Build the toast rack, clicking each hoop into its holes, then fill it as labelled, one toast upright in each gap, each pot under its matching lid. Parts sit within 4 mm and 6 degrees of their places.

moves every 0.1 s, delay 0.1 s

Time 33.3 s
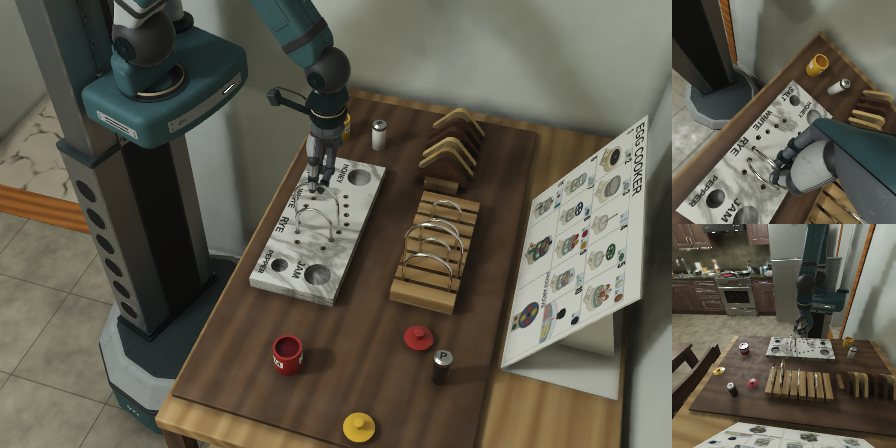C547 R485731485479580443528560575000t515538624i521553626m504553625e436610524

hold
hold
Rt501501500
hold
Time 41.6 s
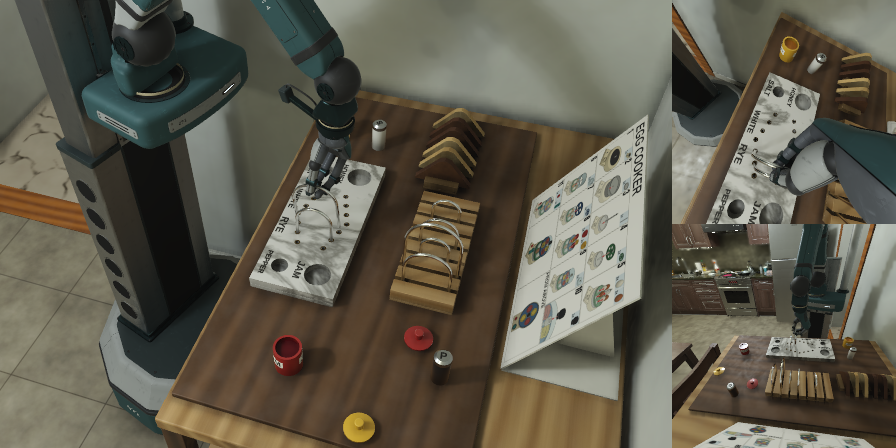C547 R485731483457579457549561562000t516539624i521552625m504553625e439613520

hold
hold
hold
R500500500500501500500
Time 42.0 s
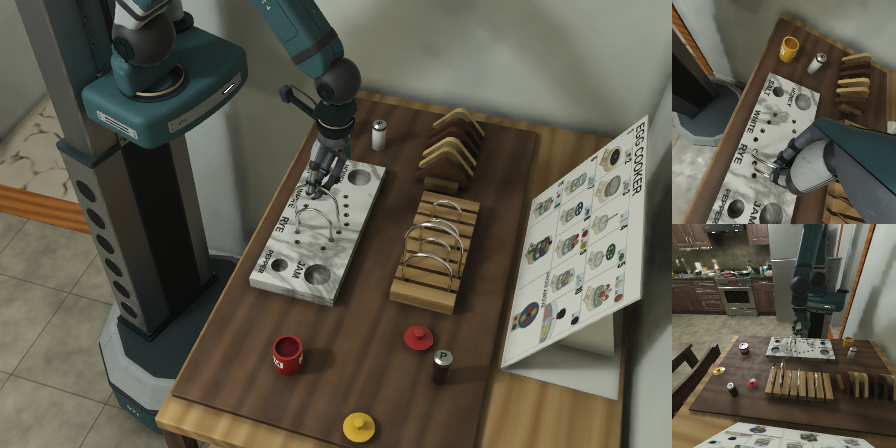C547 R485731483457579457549561562000t516539624i521552625m504553625e439613520

R500501500
R500503500
R500504500
R499504500
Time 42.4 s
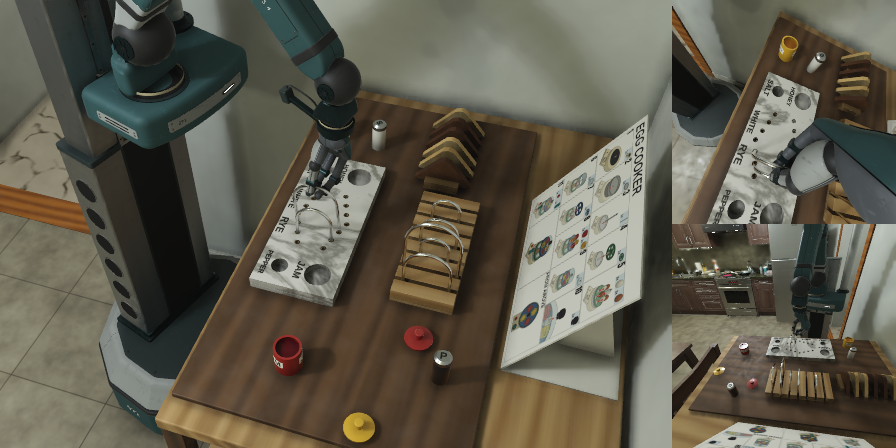C547 R485731483457579457550561562000t516540624i521552625m504553625e440613520

R500504500
R500504500
R500504499
R500503500
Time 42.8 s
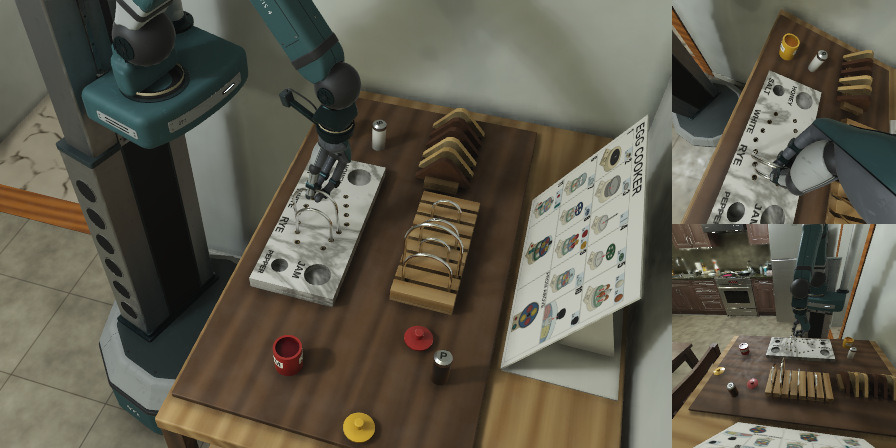C547 R485733483457579457550561562000t516540624i521552625m504553625e441614519

R500502500
hold
hold
R500500500
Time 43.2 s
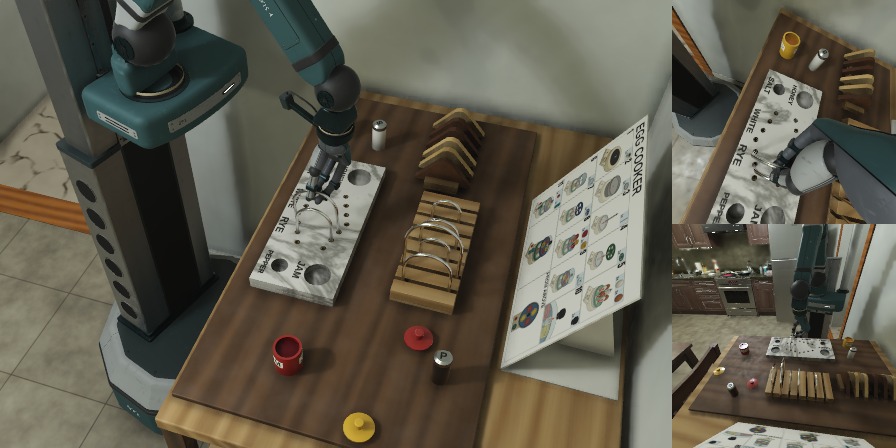C547 R485734483457579457550561562000t516540624i521552625m504553625e441614519

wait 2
R501501500
R501502500
R503503499
R504503499
R504503500
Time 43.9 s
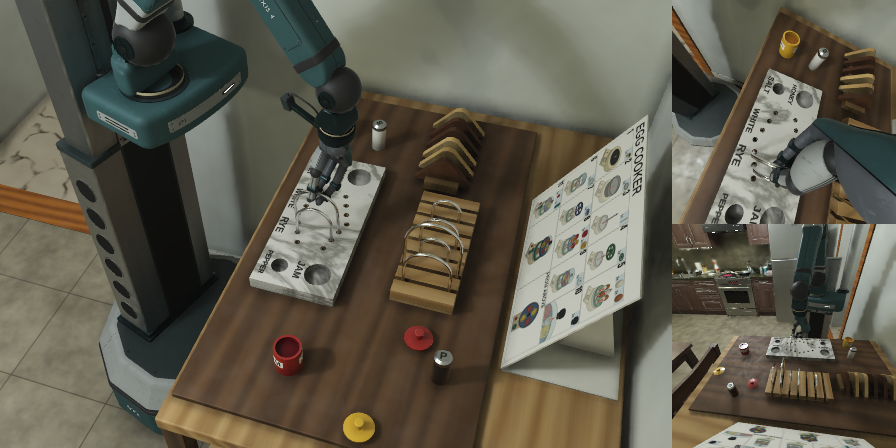C547 R485735483457579457550561562000t516540624i521552625m504553625e442615519

R503502500
hold
hold
hold
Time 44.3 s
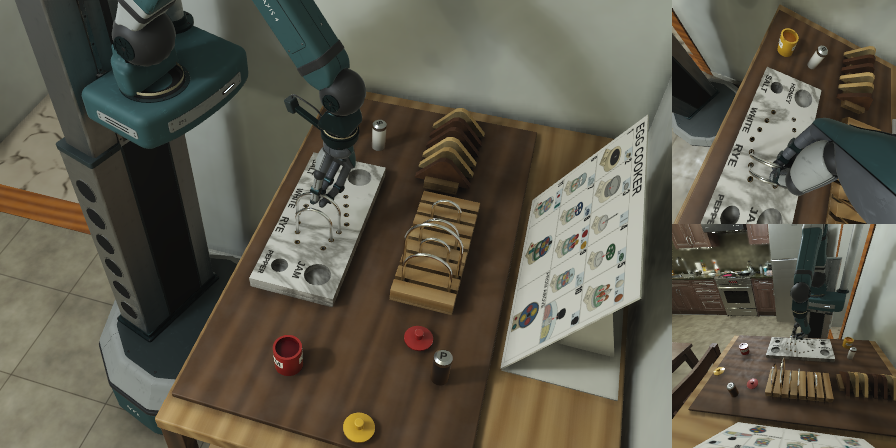C547 R487736483457579457550561562000t516540624i521552625m504553625e443615518

R500500500t499500500i500501500m500501500
R500501501t500496500i501505500m500505500
Rt500492501i501510501m500508500
Rt500491500i500510500m500509500
R501498502t500494500i500507500
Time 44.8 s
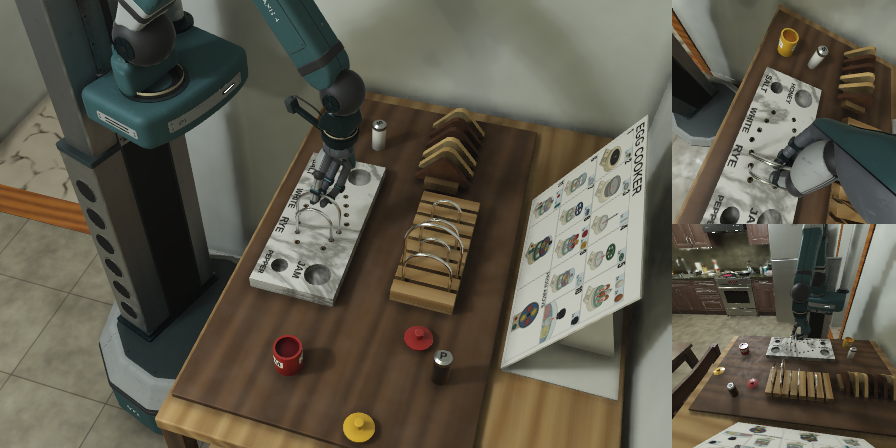C547 R487736483457579457550561562009t515535624i521559625m504558625e444616518

R502496504
R503493506
R503491507t500505500i500496500m500495500
R502491507500497500500t500504500m500495500
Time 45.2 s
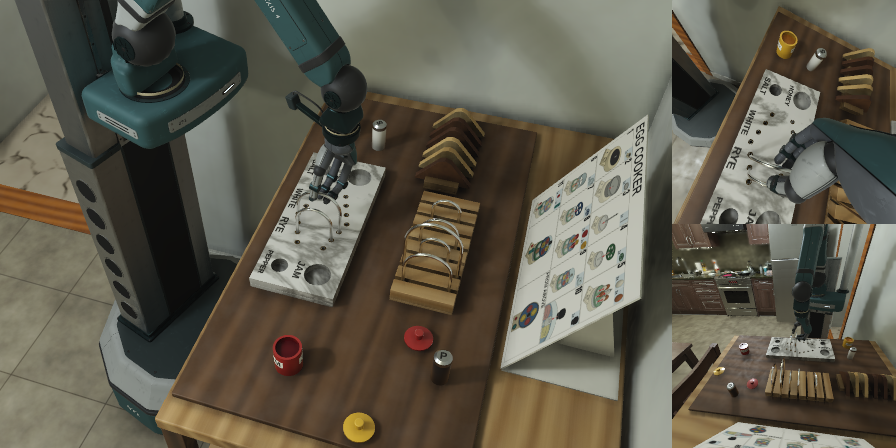C547 R488734485457579457550561562018t515531624i521563625m504563625e443614520

R500492505500493499500t500504500i500496500m500495500
R498494501500488498500t500503500i500496500m500495500
R496496498500483498500t500503500i500496500m500495500
R494497497499481498500t500503500i500495500m500495500
